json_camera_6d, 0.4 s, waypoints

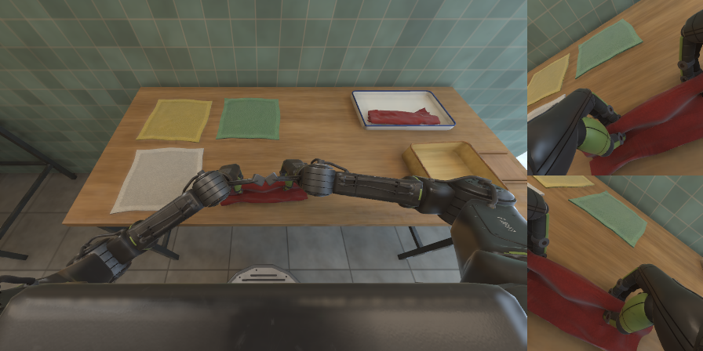R 71 26 647, -14 53 83, -9 -85 53, 7, tips 16 30 125, 24 53 126, 7 51 126, -10 42 58, -22 41 53. L -78 39 641, 16 52 84, 10 84 -53, 0, tips 16 -35 124, 24 -51 126, 5 -47 124, -10 -43 56, -22 -42 51. Base. Head 0 57. Camera 586, 0 -54 -84
{"right": {"position": [0.071, 0.026, 0.647], "rotation": [-0.986, 0.002, -0.170, -0.092, -0.845, 0.526], "gripper": 0.007, "thumb": [0.016, 0.030, 0.125], "index": [0.024, 0.053, 0.126], "middle": [0.007, 0.051, 0.126], "ring": [-0.010, 0.042, 0.058], "little": [-0.022, 0.041, 0.053]}, "left": {"position": [-0.078, 0.039, 0.641], "rotation": [0.983, -0.164, -0.083, 0.095, 0.841, -0.533], "gripper": 0.000, "thumb": [0.016, -0.035, 0.124], "index": [0.024, -0.051, 0.126], "middle": [0.005, -0.047, 0.124], "ring": [-0.010, -0.043, 0.056], "little": [-0.022, -0.042, 0.051]}, "base": [0.000, 0.000, 0.000], "head": [-0.002, 0.999]}

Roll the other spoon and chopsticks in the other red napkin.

{"right": {"position": [0.071, 0.025, 0.647], "rotation": [-0.986, 0.002, -0.170, -0.092, -0.846, 0.525], "gripper": 0.000, "thumb": [0.015, 0.041, 0.122], "index": [0.023, 0.047, 0.124], "middle": [0.006, 0.047, 0.124], "ring": [-0.010, 0.042, 0.057], "little": [-0.022, 0.041, 0.052]}, "left": {"position": [-0.078, 0.039, 0.641], "rotation": [0.983, -0.162, -0.083, 0.094, 0.840, -0.534], "gripper": 0.000, "thumb": [0.016, -0.044, 0.122], "index": [0.023, -0.045, 0.124], "middle": [0.006, -0.045, 0.123], "ring": [-0.011, -0.044, 0.056], "little": [-0.021, -0.042, 0.051]}, "base": [0.000, 0.000, 0.000], "head": [-0.002, 0.999]}
